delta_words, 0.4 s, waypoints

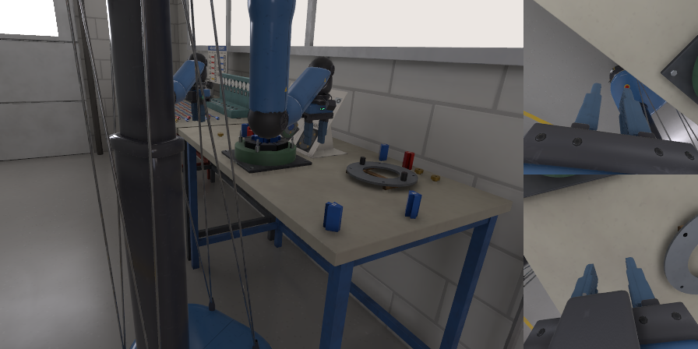R 185 265 1082, 0 100 3, 89 -2 45, 42. L -254 270 1406, 0 100 0, 81 0 -58, 28. Base. Camera 402, 1 34 94, 100 -4 0

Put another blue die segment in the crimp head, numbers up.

R right 93 down 19 near 113 tipnear 1 cw 10 L right 0 B500500500
